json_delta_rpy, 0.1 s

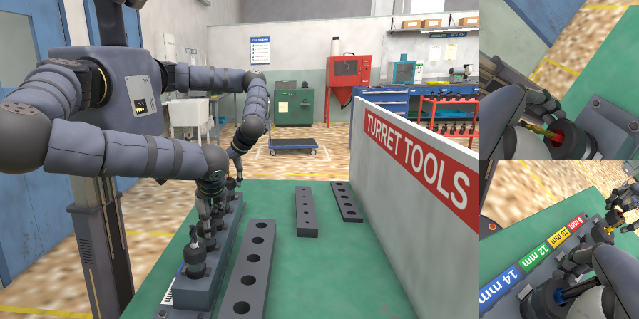R 371 -182 120, 0 0 -100, -42 91 0, 57, tips 15 11 125, 24 83 126, 6 83 126, -10 40 66, -22 39 59. L 335 118 122, 0 0 -100, 96 -29 0, 56, tips 15 -11 124, 24 -82 125, 6 -83 126, -10 -40 66, -22 -39 59. Base. Camera 646 -811 494, -27 92 -29, 96 27 -4

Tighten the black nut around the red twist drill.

{"right": {"position": {"x": -0.1, "y": -0.1, "z": 0.3}, "rotation": {"roll": 0.0, "pitch": -0.1, "yaw": 11.2}}, "left": {"position": {"x": 0.8, "y": 0.6, "z": -0.5}, "rotation": {"roll": -0.4, "pitch": -0.1, "yaw": 10.9}}}
